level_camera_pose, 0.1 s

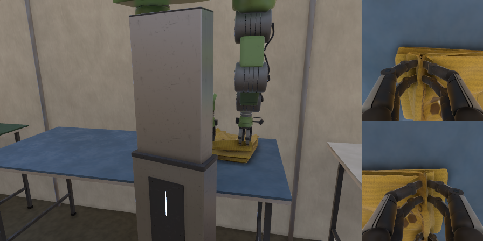R 330 459 1304, 0 100 0, -41 0 -91, 4, tips 19 -6 144, 18 14 145, -18 14 146, -18 -6 144. L 146 480 1386, 1 100 0, 41 0 91, 4, tips 17 4 144, 18 -16 145, -18 -15 145, -18 4 144. Base. Camera 548, -1 24 97, 100 2 0
R583615576500600500459500409004t500500500i500500500m500500500r500500500 L537620596501600500541500591004t500500500i500500500m500500500r500500500 B500500500

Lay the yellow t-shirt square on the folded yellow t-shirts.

R582615575500600500459500409000t499521488i500466479m500462476r500534477 L536621596500600500541500591000t501477486i500535479m500535479r500467477
